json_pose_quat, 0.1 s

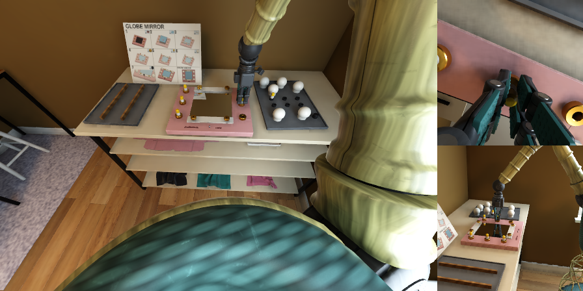R 689 -343 61, 1 0 -100, -97 26 -1, 12. Base. Head -19 52. Camera 121 -25 520, 58 -20 -79, -33 -95 0
{"arm": {"position": [0.689, -0.343, 0.061], "rotation": [0.005, -0.610, 0.792, -0.002], "gripper": 0.012}, "base": [0.000, 0.000, 0.000], "head": [-0.333, 0.913]}

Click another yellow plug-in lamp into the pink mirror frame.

{"arm": {"position": [0.689, -0.343, 0.064], "gripper": 0.025}, "head": [-0.332, 0.913]}
